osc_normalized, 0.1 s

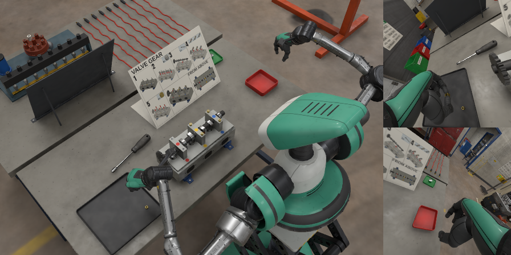R 472 -400 252, -1 0 -100, 97 -26 -1, 22, tips 15 21 124, 16 72 125, 6 44 74, -10 40 66, -21 39 60. L 403 404 139, 0 -1 -100, -92 -39 1, 0, tips 17 -35 106, 19 -56 108, 7 -45 63, -10 -42 56, -22 -42 51. Base. Camera -257 697 1404, 47 -38 -80, -65 -76 -2

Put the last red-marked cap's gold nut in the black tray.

[0.000, 0.000, 0.000, 0.000, 0.000, 0.000, 0.54, 0.000, 0.000, 0.000, 0.000, 0.000, 0.000, 0.000, 0.000, 0.000, 0.000, 0.000, 0.000, 0.000, 0.000, 0.000, -0.022, 0.050, -0.130, 0.007, 0.003, -0.127, 1.00, 0.000, 0.000, 0.000, 0.000, 0.000, 0.000, 0.000, 0.000, 0.000, 0.000, 0.000, 0.000, 0.000, 0.000, 0.000, 0.000, 0.000, 0.000]
